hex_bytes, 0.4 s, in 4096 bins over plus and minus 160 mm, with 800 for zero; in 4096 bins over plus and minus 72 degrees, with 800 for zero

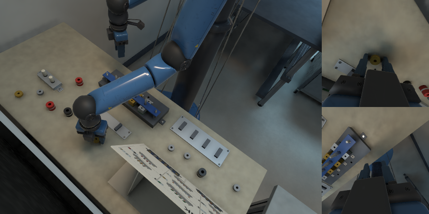R -95 665 701, 0 100 0, -36 0 93, 36. L -151 772 328, 0 100 0, -99 0 14, 43. Base. Camera 1588, 11 84 53, 99 -13 0

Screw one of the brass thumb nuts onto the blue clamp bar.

8008008008008008009D67FF800805800800800CBA800800800
